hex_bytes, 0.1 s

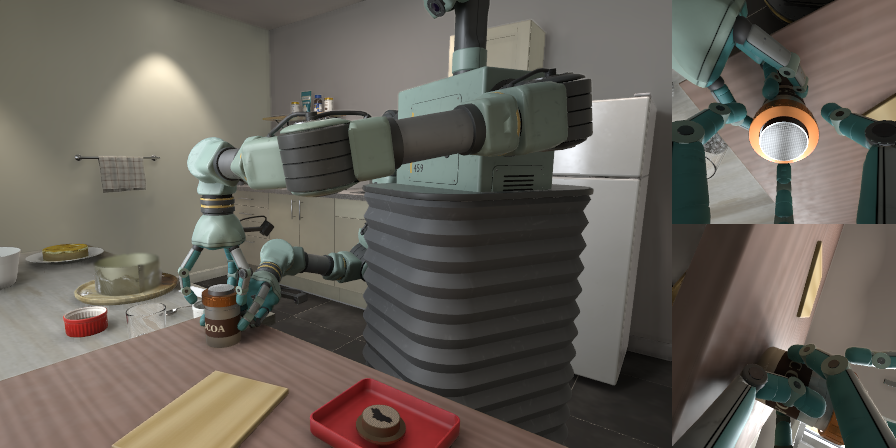R -181 316 731, -17 34 -92, -39 -88 -26, 58, tips 0 28 102, 9 8 148, -61 34 146. L -213 245 727, 0 100 0, 83 0 -56, 87, tips 0 51 147, 45 -25 146, -45 -26 147. Base. Camera 341, 0 16 99, 100 0 0

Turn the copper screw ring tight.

800800800800800800B2A8008008008008008008008008008008008008008008006BD8007CD7FF7C981D80D8258197FF800800800
